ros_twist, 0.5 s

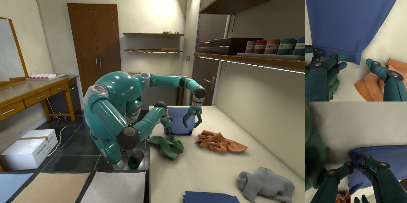R 393 63 821, 12 42 -90, -59 76 27, 0, tips 0 -4 145, 12 9 145, -12 5 147. L 511 141 868, -13 -3 -99, 85 52 -13, 45, tips 0 32 145, 12 -31 146, -12 -30 146. Base. Camera 691 -694 1347, -46 81 -36, 86 50 1

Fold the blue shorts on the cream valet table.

right_twist: {linear: {x: 0.000, y: 0.000, z: 0.000}, angular: {x: 0.00, y: 0.00, z: 0.00}}
right_gripper: {position: 0.000}
right_thumb: {thumb_x: 0.000, thumb_y: 0.000, thumb_z: 0.000}
right_index: {index_x: 0.000, index_y: 0.000, index_z: 0.000}
right_middle: {middle_x: 0.000, middle_y: 0.000, middle_z: 0.000}
left_twist: {linear: {x: 0.000, y: 0.000, z: -0.005}, angular: {x: -0.09, y: 0.15, z: -0.65}}
left_gripper: {position: 0.046}
left_thumb: {thumb_x: 0.000, thumb_y: 0.000, thumb_z: 0.000}
left_index: {index_x: 0.000, index_y: 0.000, index_z: 0.000}
left_middle: {middle_x: 0.000, middle_y: 0.000, middle_z: 0.000}
cmd_vel: {linear: {x: 0.000, y: 0.000}, angular: {z: 0.000}}
